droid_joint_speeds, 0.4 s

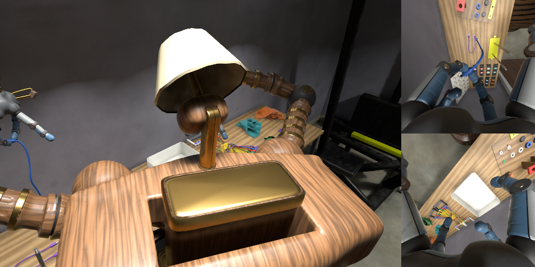R joints 47 107 -70 113 113 -100 43, 570 -152 527, 0 0 -100, 88 47 0, 163, tips 0 -148 155, 79 1 179, 0 35 132, -80 0 179. L joints 93 114 -70 101 118 -103 86, 497 568 605, 0 0 -100, -35 -94 0, 163, tips 0 149 155, 14 1 177, 0 -34 132, -15 -1 178. Torso joints 399. Base. Camera -434 177 1170, 80 -26 -54, -28 -96 5

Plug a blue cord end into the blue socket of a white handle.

[0.00, 0.00, 0.00, 0.00, 0.00, 0.00, 0.00, 0.17, 0.000, 0.000, 0.000, 0.000, 0.000, 0.000, 0.000, 0.000, 0.000, 0.000, 0.000, 0.000, -0.01, 0.02, 0.03, -0.04, 0.02, -0.04, -0.01, 0.16, 0.000, 0.000, 0.000, 0.000, 0.000, 0.000, 0.000, 0.000, 0.000, 0.000, 0.000, 0.000, 0.000, 0.000, 0.000, 0.000]
